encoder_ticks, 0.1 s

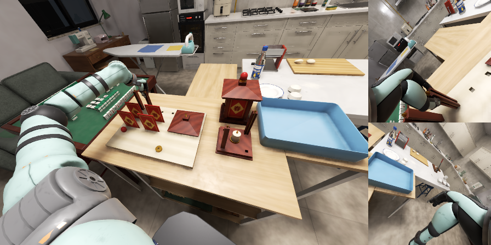R joints 141 109 -90 135 -127 119 -146, 379 -321 359, 0 0 -100, 92 -40 0, 81, tips 13 -10 103, 18 89 104, 3 90 105. L joints 23 89 -8 83 96 -67 37, 527 579 148, 0 0 -100, -96 -27 0, 8, tips 13 -22 105, 13 -49 106, 6 -37 62. Torso joints 189. Base. Head 33 38. Camera 165 47 527, 53 43 -73, 53 -84 -10
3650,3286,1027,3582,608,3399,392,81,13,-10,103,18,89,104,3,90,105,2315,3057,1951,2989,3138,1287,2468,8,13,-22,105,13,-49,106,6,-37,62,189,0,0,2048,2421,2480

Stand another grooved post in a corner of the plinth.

3650,3287,1027,3582,608,3399,392,81,13,-10,103,18,89,104,3,90,105,2318,3058,1951,2988,3140,1285,2468,0,14,-38,100,15,-34,99,6,-37,59,189,0,0,2048,2420,2479
